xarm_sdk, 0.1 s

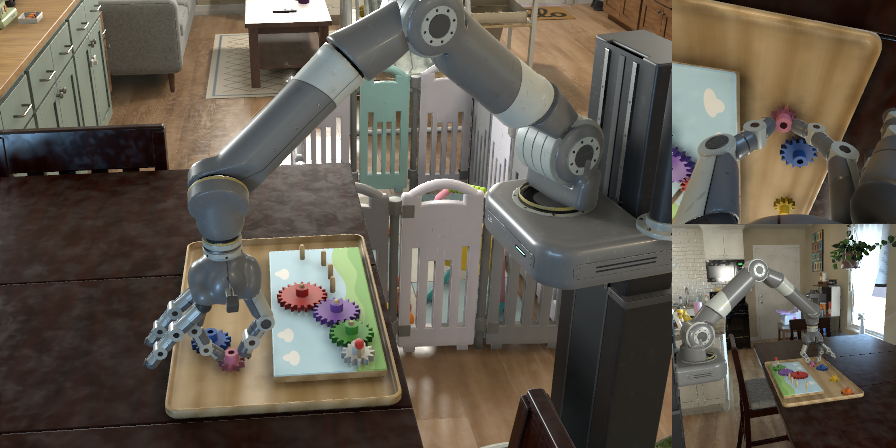R 692 101 40, 0 0 -100, 100 -7 0, 19, tips 0 -23 176, 30 124 157, 0 19 178, -30 123 157. Base. Camera 815 1259 845, -22 -86 -45, -97 26 -1
arm.set_servo_cartesian([691.6, 101.0, 40.0, -180.0, -0.1, 85.8])
arm.set_gripper_position(106)
arm.move_thumb(0.0, -22.9, 175.5)
arm.move_index(30.3, 124.1, 157.1)
arm.move_middle(0.0, 19.4, 177.5)
arm.move_ring(-30.3, 123.4, 157.3)
base.move(0.0, 0.0, 0.0)

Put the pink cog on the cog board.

arm.set_servo_cartesian([691.6, 101.0, 40.2, -180.0, -0.1, 85.9])
arm.set_gripper_position(8)
arm.move_thumb(0.0, -11.9, 171.6)
arm.move_index(30.3, 117.1, 163.1)
arm.move_middle(0.0, 3.4, 171.5)
arm.move_ring(-30.3, 117.4, 162.3)
